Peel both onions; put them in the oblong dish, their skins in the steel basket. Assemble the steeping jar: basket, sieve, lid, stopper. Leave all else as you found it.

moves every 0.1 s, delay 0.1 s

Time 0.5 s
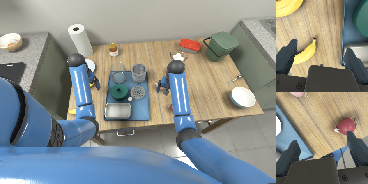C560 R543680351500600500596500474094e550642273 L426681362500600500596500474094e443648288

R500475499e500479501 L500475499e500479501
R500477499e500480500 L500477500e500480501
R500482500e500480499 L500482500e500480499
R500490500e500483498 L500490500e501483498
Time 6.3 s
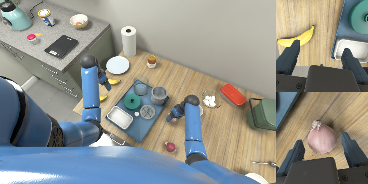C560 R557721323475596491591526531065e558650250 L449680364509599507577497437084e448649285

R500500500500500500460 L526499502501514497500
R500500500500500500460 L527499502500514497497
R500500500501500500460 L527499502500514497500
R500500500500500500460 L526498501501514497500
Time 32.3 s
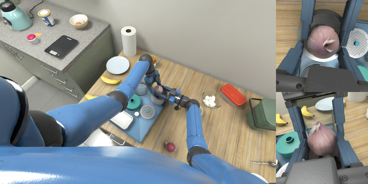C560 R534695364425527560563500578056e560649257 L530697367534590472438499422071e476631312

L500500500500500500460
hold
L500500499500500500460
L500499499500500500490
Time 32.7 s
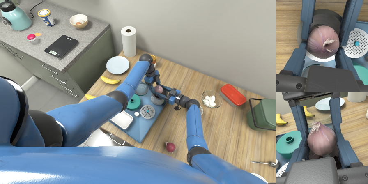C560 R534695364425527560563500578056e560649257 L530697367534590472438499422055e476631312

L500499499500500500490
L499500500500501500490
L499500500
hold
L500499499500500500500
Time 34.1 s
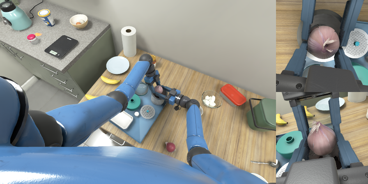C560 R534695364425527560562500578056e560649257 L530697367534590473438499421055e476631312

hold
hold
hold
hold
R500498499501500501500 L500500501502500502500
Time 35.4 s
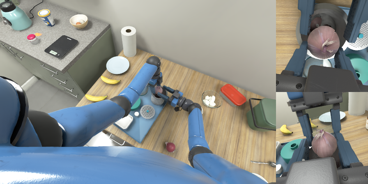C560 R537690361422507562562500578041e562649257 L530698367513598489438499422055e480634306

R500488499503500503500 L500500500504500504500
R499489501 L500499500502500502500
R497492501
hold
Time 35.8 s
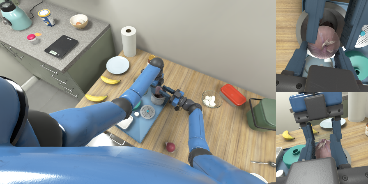C560 R536685361422504562562500578032e561649256 L530698367509599492438500422055e480634305

hold
hold
R497498503500500500497
R494498506
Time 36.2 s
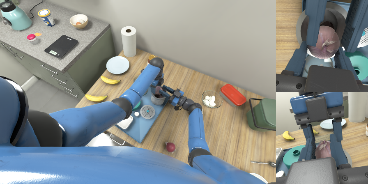C560 R536685362422504562562500578032e561649256 L530698367509599492438500422055e480634305

R493498506
R493498505
R496498504
L500500499
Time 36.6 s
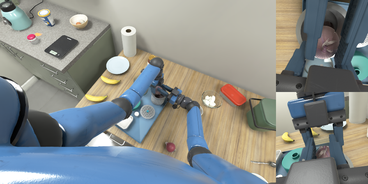C560 R533684364422504562562500578029e561648257 L530698367510599492438500422055e480634305

hold
R500500499500499501471
L500499500
hold
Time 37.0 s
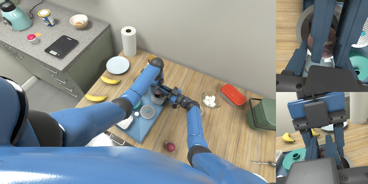C560 R533684364421502561561501579001e561648258 L530699368509599493438500421055e480634305

hold
R501501500500501499500
R503500496
R505500493500500499528
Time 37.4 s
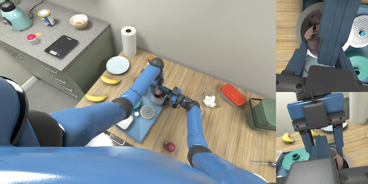C560 R534684364422503562562500578000e561648257 L530699367509599492438500422055e480634305

R506500493
R505501494500500500540
R505501496500500500540
R505501497500500500540
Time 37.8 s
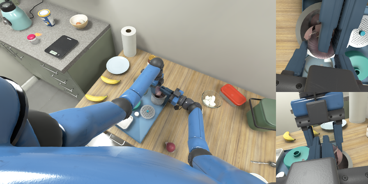C560 R536684361421503562562500579020e561649255 L530698367509599492438500422055e480634305

R503501498500500500536
hold
hold
hold
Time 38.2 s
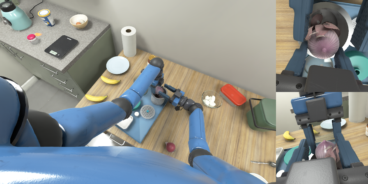C560 R537685361422503562562500579056e562649255 L530698367510599492438500422055e480634305

R500499501502500502500 L500500500500505500500
R501500501505500504496 L501500500501510500500
R501501501507500505500 L502499501501513500500
R502500502507500505493 L501499501501514501500
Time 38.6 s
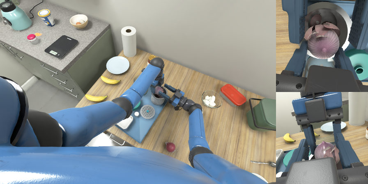C560 R537685361422496562562498578056e563648259 L530698367508599492428500430055e481634306

R501500502506500506500 L501499501501514501500
R501500502506500505500 L501500501501514500500
R501501501505500504500 L501499501501512499500
R500502501504500503497 L501499500500510500500
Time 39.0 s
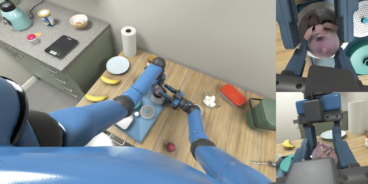C560 R538685362422484561562496578049e565645267 L531698368506599492416501446055e482633307

R498502502 L501499500500506500500
R498502502
R499501501
L500499500500500500500
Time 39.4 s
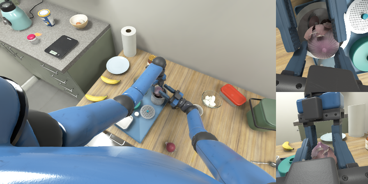C560 R537686363423482561562495578046e566643271 L531698368506599492413501451055e483632307

R500500500500500500460
R500500499500500500460
R500500500500500500468
R500500500
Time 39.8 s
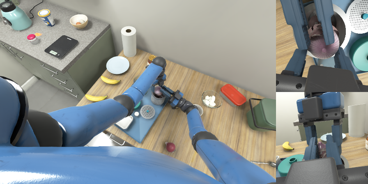C560 R538686363423482561562495578003e566642271 L531699368505600492413501451055e483632307

hold
hold
R500500499
R502500497
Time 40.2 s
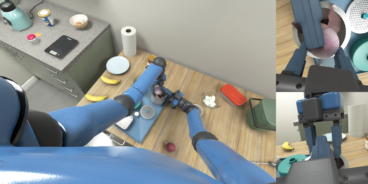C560 R538686363423482561562495578000e566643271 L531699368506600492413501451055e483632307

R505500495 L500499499
R507499495
R506499495500500500540
R504499497
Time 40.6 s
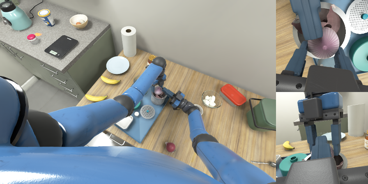C560 R540686361423482561562495578000e566644268 L531698368506599492413501451055e483632307

hold
R500499500
hold
hold
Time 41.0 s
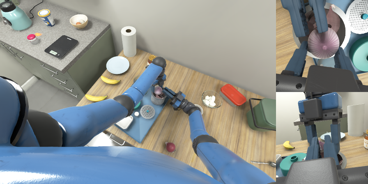C560 R541686361423482561562495578026e567644268 L531698368506599492413501451055e483632307

hold
hold
hold
L500499500
hold
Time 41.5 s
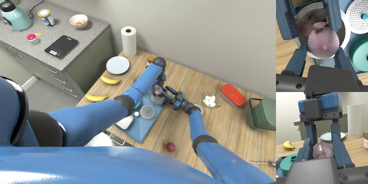C560 R540686361423482561562495578040e567644268 L531698368506599492413501451055e483632307

hold
hold
L497496502
L495493504
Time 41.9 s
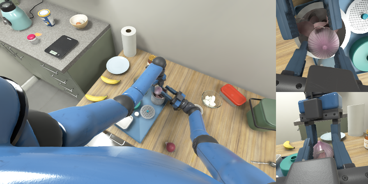C560 R540686361423482561562495578040e567644268 L531698368506599492413501451055e483632307

L495491504
L495488503
L495488502
L497489502
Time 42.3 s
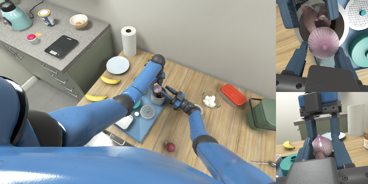C560 R540686361423482561562495578040e567644268 L529694370506599492413501451055e481632308

L499493501
hold
hold
hold
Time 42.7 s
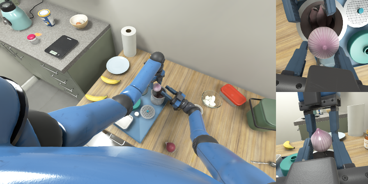C560 R540686361423482561562495578040e567644268 L528692370506599492413501451055e481632308

R506500495
R513500489
R519502481498500498500
R521503475496500496504 L500498500
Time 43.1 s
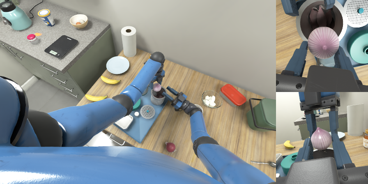C560 R544686357422483561562495578040e567646262 L528692370506599492413501451055e482632308

R515504472492499493500 L500492499
R507505473488499491506 L498485498501500500500
R502506475487499489500 L490485491504501502500
R500506477487500489503 L480489483507501504500
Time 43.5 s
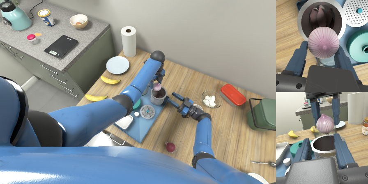C560 R550689346421501561561500579046e562651246 L527688370506600493413502451055e480634305

R499506477487500489500 L472495474510501506500
R499506476487499489503 L466500468512501507500
R500505476487499489500 L464506466513502507500
R500505476487499489500 L464512467514502508500
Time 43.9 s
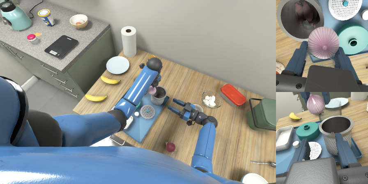C560 R550691335423527558561505579052e556653234 L515686358497599510412502453055e469647286

R501506476486499489500 L465517469514502508500
R501506476486499489505 L466520471514502507500
R501506476487499489500 L467521471513501507500
R501506475487499489503 L468521470513501507500
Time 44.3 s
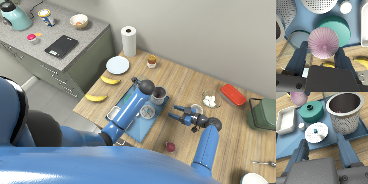C560 R550694325429551549562511578057e552653227 L499694345487594531410502456055e454652264

R501506475486499489500 L467521470514502508500
R501505475486499489500 L467521470514502508500
R501505475487499489500 L468520470514502507500
R501505475487499489505 L470520472513501506500
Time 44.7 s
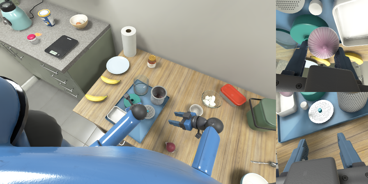C560 R551697314439571536563517575060e549652222 L485703332477583550409500458055e436651248

R502505475486499489500 L476523478510501505500
R502504475486499489503 L485524486506501503500
R503504475486499489500 L493521493
R503505474486499489500 L498516498500500501500
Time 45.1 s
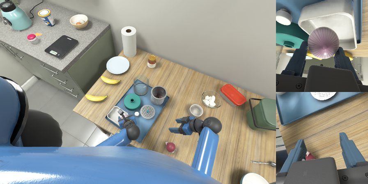C560 R552698302452586519566521572068e549652218 L476713323474574561408501460055e427648245

R503504474486499489500 L500509500
R502503474487499489505 L501503500500500500510
R502503473487499489500 L500500499500500500509
R502504474486499489500
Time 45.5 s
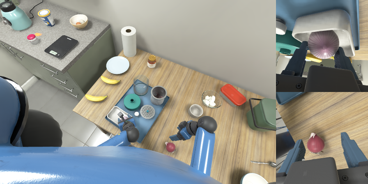C560 R553700291467595499569524568073e549651214 L476717323473574561408500460055e428649245

R501509477488499490500 L500499500
R499515480491499492500
R498517486494500496500
R497515494498500499503
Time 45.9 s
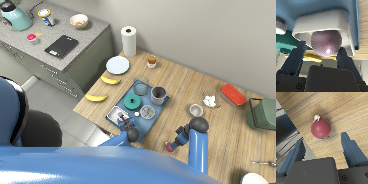C560 R553705281480597484572526565073e551651212 L476717323473574561408500460064e428649245

R498509498
hold
hold
hold
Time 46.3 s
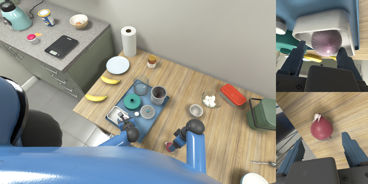C560 R552709280481597483572526565076e551650211 L476717323473574561408500460064e428649245

hold
hold
R499505499500501500500 L500495500
R498511498500502500500 L500491500
R498516497500502500500 L501488501
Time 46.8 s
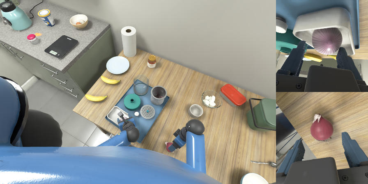C560 R552711280480597483573526564076e551650211 L476715323473574561408500460064e427649245

R497518496500502500500 L502486502499499499500
R497517497 L504484503498499498500
R497515497500501500500 L506482505497499497500
R497513498 L509484508495498497500
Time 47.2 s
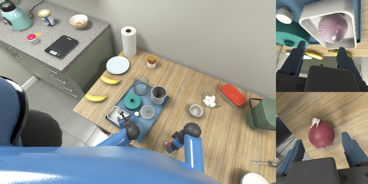C560 R551718278480597483574526562076e551650210 L478708324475577559409501459064e428649244

R497510498500500500460 L512486511494497496497
R499506499500500500460 L514489513494496495500
R500502500500500500460 L515491513493496494500
L515492513492496494500
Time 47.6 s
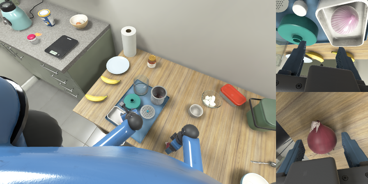C560 R550722278480597483574526562061e551650210 L483703330478584549411504454061e436651248

R500499500500500500460 L515492513492496494500
R500499500500500500460 L516492513493496494500
R500500500500500500490 L516491513493497494496
R500500500500500500490 L515491513492497494500
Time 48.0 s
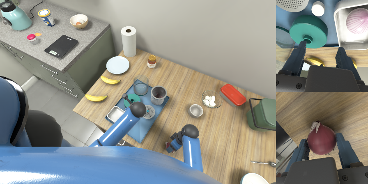C560 R550721278480597483574526562056e551650210 L490699335483591538415506448057e446652255

R500498500500500500490 L515492513492496494500
R500491500 L516492513492496494500
R500482500501500500500 L516491514493496494500
R499470501504500503500 L516491513493496494500
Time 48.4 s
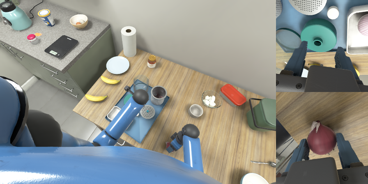C560 R550718278480597484574526562056e551650209 L497695341490596526418507443057e454652264

R498460502508500506500 L516491513492496494497
R498455505511500508500 L516491513492497494500
R497455509513499509500 L515490513493497494495
R495462519514499510500 L515490513493496494500
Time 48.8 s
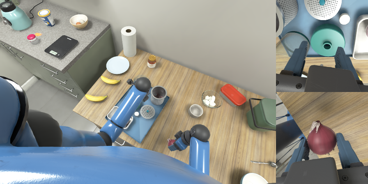C560 R549699280470595499571523566056e547648204 L504692347498599515422507438052e461651275

R494472531515500511500 L516491513492496494500
R494484544515500511500 L516491513492496494500
R494493551514499510500 L516491514492496494500
R493497555514499510500 L517491514492497494500
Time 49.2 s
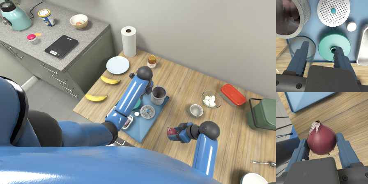C560 R546691298455587519567519572056e548650212 L511687353506600503427506432052e466647286

R493498556515500510500 L516490514493497494497
R493497555515500510500 L516490513493496494500
R493496554515500510500 L516490513493496494495
R493497554514500510500 L516490513492496494500
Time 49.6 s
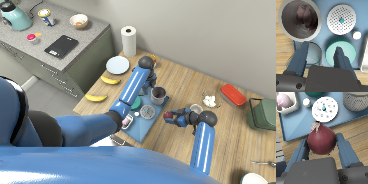C560 R543690322443573536564513576056e552652225 L519683359515598492431505428052e471642296

R494497554514500510500 L516490513492496494500
R494497555515500510500 L516491513493497494500
R494497554515501510500 L515494511494497495500
R494496551513500509500 L515498509494497495500
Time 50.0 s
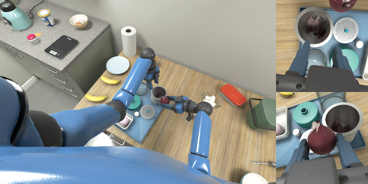C560 R541688346433554550562506578056e557652240 L526680364524595482435502424047e474636305

R494498545512500508500 L514501507495497496500
R496507530510501507500 L510504504497498497500
R498516514508501505500 L508506501498499498500
R499519504505500503500 L505507498
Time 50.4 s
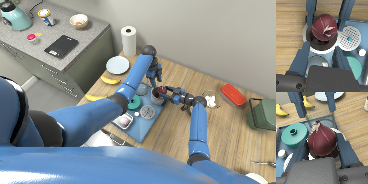C560 R539691360428539557562500578056e560650251 L531682366529593477438500422047e476633309

R499517500 L503507497
R500509499
R500503499
L500500500
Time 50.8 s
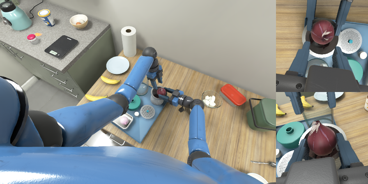C560 R539696360427537558562500578056e560650253 L531684366529593477438500422047e477633309

hold
hold
hold
hold
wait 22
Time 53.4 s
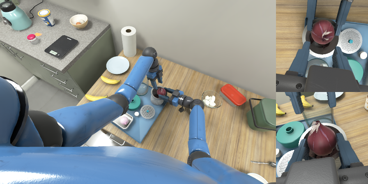C560 R539696360427537558562500578056e560650253 L532684366529593477438500422047e477633309

hold
hold
hold
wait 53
L502505498500500500496
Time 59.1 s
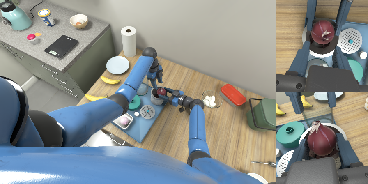C560 R539696360427537558562500578056e560650253 L532684366529593477438500422047e477633309

L504510497500500500493
L504511496
L504509496
L503505498
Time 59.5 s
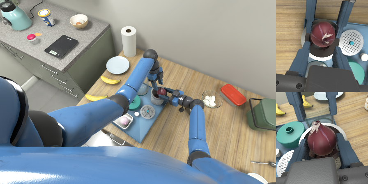C560 R539696360427537558562500578056e560650253 L533688365529593477438500422040e477634308

hold
L500500500
L499500499501500500460
hold
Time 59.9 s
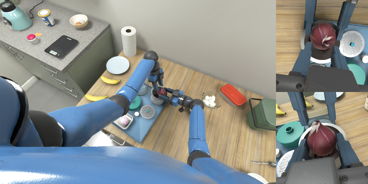C560 R539696360427537558562500578056e560650253 L533689364529593477438500422033e477634308

hold
L501499500
hold
hold
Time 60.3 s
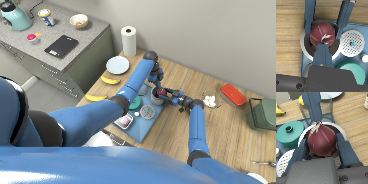C560 R539696360428538558562500578056e560650253 L533688364529593477438500422000e477634308

L501501500500499500540
L501501499500499500540
L501501499500500500540
L501501499500500500540
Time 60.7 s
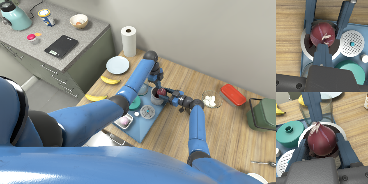C560 R539696360428538558562500578056e560650253 L533688364529593477438500422000e477634308

L501501499500500500540
L501501499500500500540
L501501500500500500540
L501502499500500500540
L500501499500500500540
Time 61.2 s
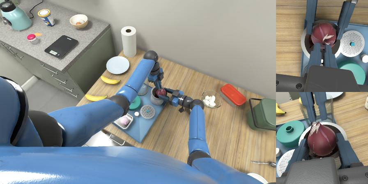C560 R539696360427537558562500578056e560650253 L533689365529593477438500422023e477634308

L500499500500500500539
L500499500
hold
hold
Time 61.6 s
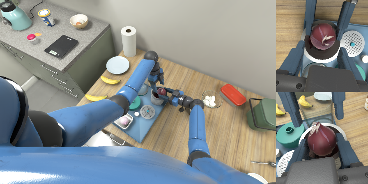C560 R539696360427537558562500578056e560650253 L534689364529593477438500422070e477634308

hold
hold
hold
hold
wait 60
